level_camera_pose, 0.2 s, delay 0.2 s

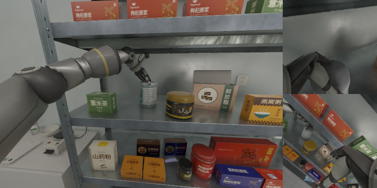R 292 -166 179, 0 100 0, 8 0 100, 81, tips 13 -10 103, 18 89 104, 3 90 105, -11 90 102, -24 88 86. L 47 68 562, 53 84 5, -7 10 -99, 81, tips 14 16 101, 18 -83 106, 4 -99 102, -11 -99 97, -23 -89 85. Camera 212, 0 25 97, 100 0 0
R573459295500600500508500600081t500500500i500500500m500500500r500500500l500500500 L512517390553584505493510401081t500500500i500500500m500500500r500500500l500500500

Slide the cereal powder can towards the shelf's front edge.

L512521391553585504493509401080t497481504i500502500m499514504r500505502l501503502
